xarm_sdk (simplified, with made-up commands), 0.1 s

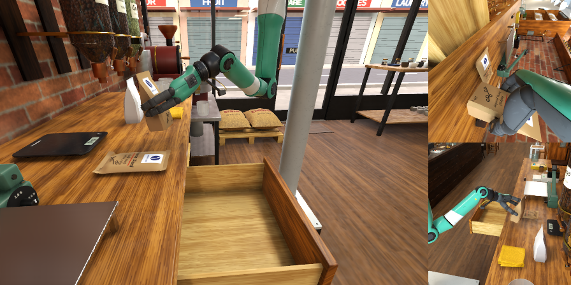R 523 302 1006, 84 -25 -48, 27 96 -3, 72, tips 22 13 154, 30 105 155, 6 106 154. Camera 383 953 1182, -7 -90 -44, -100 8 -1
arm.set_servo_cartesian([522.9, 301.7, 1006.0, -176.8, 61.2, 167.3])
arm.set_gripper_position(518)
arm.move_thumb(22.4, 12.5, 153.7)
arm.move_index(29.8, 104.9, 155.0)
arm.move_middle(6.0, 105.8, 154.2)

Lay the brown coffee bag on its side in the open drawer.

arm.set_servo_cartesian([492.3, 325.2, 1018.4, -175.4, 51.7, 169.5])
arm.set_gripper_position(415)
arm.move_thumb(21.4, 27.6, 152.7)
arm.move_index(29.8, 92.0, 154.0)
arm.move_middle(6.0, 97.9, 154.2)
